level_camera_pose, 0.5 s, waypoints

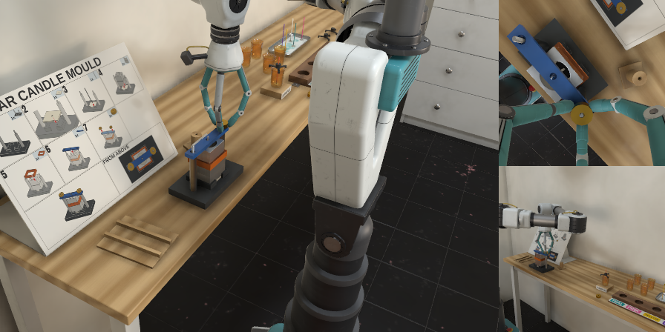R -26 583 957, 0 100 0, 15 0 99, 22, tips 0 -18 199, 15 8 198, -14 9 199. Base. Camera 718, 4 59 81, 100 -6 0
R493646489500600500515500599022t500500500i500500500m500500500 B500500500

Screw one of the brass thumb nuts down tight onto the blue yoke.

R493645489500600500598500518007t500509497i489494496m511494495
